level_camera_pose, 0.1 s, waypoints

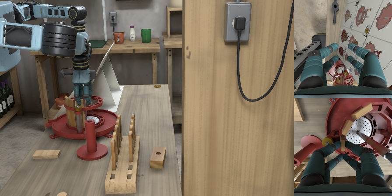R -261 450 1274, 0 100 3, 3 -3 100, 4, tips 18 -10 130, 19 10 131, -19 5 130, -19 -5 130. L -336 366 1671, 0 100 0, 99 0 17, 21, tips 18 19 131, 19 -18 131, -19 -19 131, -19 19 131. Base. Camera 596, -1 33 94, 100 3 0
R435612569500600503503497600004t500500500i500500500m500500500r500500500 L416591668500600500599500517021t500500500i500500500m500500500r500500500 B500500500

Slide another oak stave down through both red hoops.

R435613568500600503503497600000t500512495i500479489m500484491r500516491 L416591668500600500598500518021r500501500
